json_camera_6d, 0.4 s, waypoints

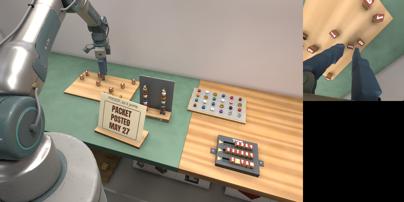R -254 -164 1146, -2 76 64, -9 -64 76, 26. Base. Camera 686, 2 -76 -65
{"arm": {"position": [-0.254, -0.164, 1.146], "rotation": [-0.995, 0.045, -0.086, -0.094, -0.643, 0.760], "gripper": 0.026}, "base": [0.000, 0.000, 0.000]}

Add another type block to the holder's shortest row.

{"arm": {"position": [-0.252, -0.138, 1.167], "rotation": [-0.995, 0.049, -0.082, -0.094, -0.644, 0.759], "gripper": 0.026}, "base": [0.000, 0.000, 0.000]}
